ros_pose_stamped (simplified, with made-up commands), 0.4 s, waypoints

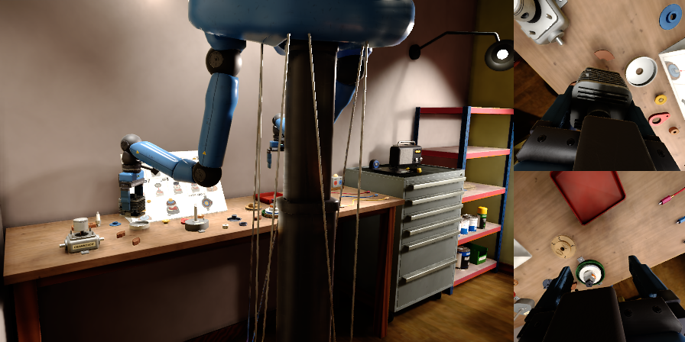R 636 -141 214, 0 0 -100, 0 -100 0, 94. L 294 530 130, 2 3 -100, 91 -41 1, 77. Base. Camera -1098 384 464, 96 -23 -15, -23 -97 1
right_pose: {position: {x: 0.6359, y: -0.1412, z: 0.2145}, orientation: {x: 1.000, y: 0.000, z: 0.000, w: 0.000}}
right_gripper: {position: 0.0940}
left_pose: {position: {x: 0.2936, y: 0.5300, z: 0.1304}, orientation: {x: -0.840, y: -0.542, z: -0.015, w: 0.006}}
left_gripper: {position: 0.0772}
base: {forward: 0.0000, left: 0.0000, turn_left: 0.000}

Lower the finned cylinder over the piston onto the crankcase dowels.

right_pose: {position: {x: 0.6355, y: -0.1418, z: 0.2146}, orientation: {x: 1.000, y: 0.000, z: 0.000, w: 0.000}}
left_pose: {position: {x: 0.2480, y: 0.6185, z: 0.1729}, orientation: {x: -0.701, y: -0.713, z: -0.035, w: 0.014}}
left_gripper: {position: 0.0672}
